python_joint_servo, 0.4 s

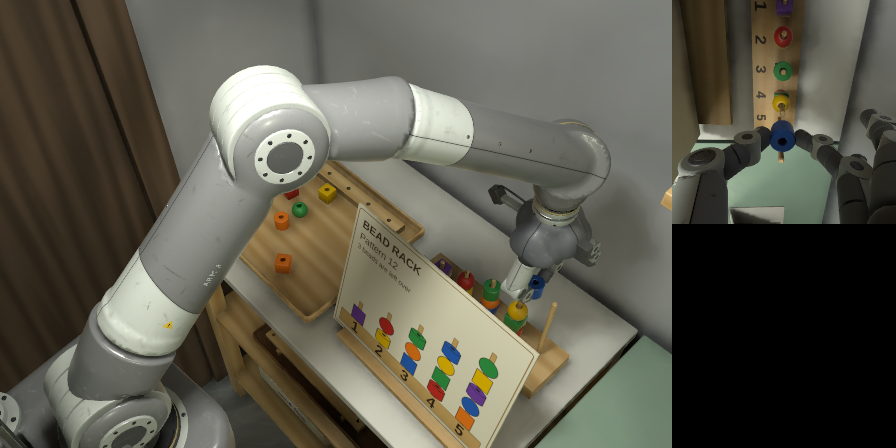R joints 14 36 -15 86 -6 68 -45, 630 -256 201, 5 0 -100, 99 -12 5, 23, tips 0 -26 176, 30 95 176, 0 21 178, -30 95 176. Torso joints 722. Base. Camera -20 -485 1116, 45 45 -77, 67 -74 -5
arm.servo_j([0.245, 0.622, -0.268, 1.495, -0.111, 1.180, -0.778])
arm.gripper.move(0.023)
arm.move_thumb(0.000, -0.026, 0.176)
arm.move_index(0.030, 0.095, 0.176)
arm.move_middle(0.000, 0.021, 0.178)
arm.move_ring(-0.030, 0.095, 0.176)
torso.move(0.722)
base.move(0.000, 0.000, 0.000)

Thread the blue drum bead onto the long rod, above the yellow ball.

arm.servo_j([0.246, 0.624, -0.268, 1.500, -0.108, 1.169, -0.775])
arm.gripper.move(0.009)
arm.move_thumb(0.000, -0.017, 0.173)
arm.move_middle(0.000, 0.007, 0.173)
